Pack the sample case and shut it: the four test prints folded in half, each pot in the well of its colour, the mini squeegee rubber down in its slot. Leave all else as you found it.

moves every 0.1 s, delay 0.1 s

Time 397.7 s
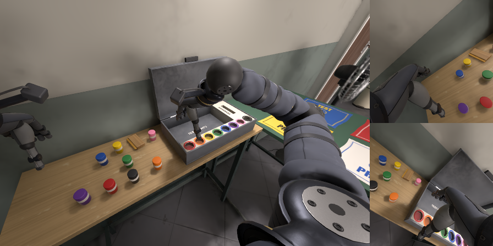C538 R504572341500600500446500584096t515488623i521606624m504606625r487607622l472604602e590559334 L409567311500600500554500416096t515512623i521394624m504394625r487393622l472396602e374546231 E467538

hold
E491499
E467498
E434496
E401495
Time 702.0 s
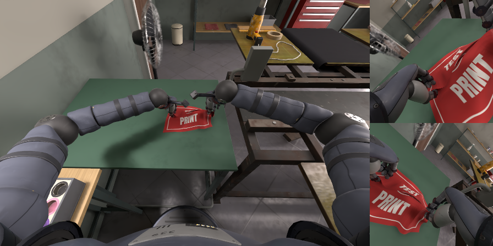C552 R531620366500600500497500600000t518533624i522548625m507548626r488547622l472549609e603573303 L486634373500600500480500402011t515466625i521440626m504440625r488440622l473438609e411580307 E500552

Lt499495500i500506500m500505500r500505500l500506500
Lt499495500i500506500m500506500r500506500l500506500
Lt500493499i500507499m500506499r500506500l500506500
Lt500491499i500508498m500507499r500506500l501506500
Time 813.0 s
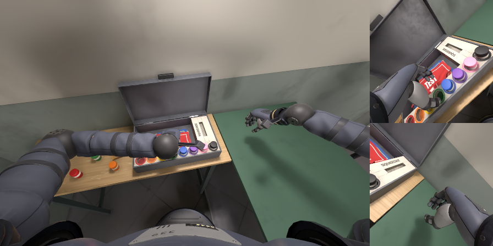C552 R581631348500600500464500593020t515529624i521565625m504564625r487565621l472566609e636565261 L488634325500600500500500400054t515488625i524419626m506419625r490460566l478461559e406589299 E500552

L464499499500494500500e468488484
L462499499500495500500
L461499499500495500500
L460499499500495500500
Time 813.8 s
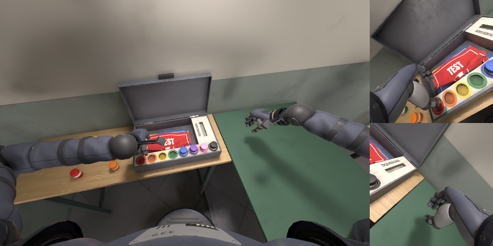C552 R581631348500600500464500593020t515529624i521565625m504564625r487565621l472566609e636565261 L455634324500600500515500401054t515488625i524419626m506419625r490459566l478461559e378576278 E500552

L455500499500495500500
L454500499500495500500
L452500499500494500500
L451502500500493500500
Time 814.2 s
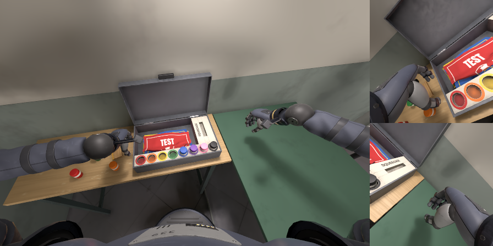C552 R581631348500600500464500593020t515529624i521565625m504564625r487565621l472566609e636565261 L435634324500600500522500403054t515488625i524419626m506419625r490459566l478461559e368567262 E500552

L450503500500493501500
L449506500500494501500
L449509500501495500500
L451515501501496500500
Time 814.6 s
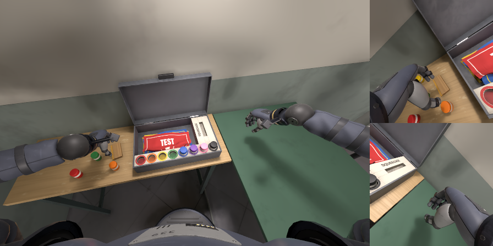C552 R581631348500600500464500593020t515529624i521565625m504564625r487565621l472566609e636565261 L413636324500600500532500405054t515488625i524419626m506419625r490459566l478461559e364558248 E500552

L455521501500496500500
L462522501500496500500
L469519501500497500500
L477513501500498500500
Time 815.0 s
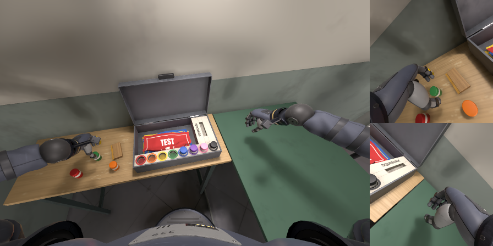C552 R581631348500600500464500593020t515529624i521565625m504564625r487565621l472566609e636565262 L397643324500600500536500407054t515488625i524419626m506419625r490459566l478461559e363555244 E500552

L485509500500498501500
L492505500
hold
hold
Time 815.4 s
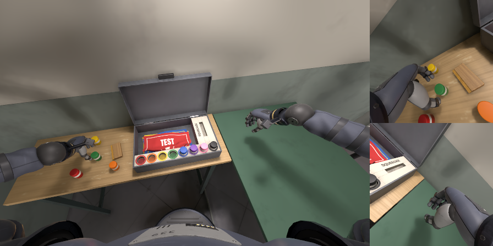C552 R581631348500600500464500593020t515529624i521565625m504564625r487565621l472566609e636565262 L389648324499600500539500408054t515488625i524419626m506419625r490459566l478461559e363555244 E500552

hold
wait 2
L501499500
hold
hold
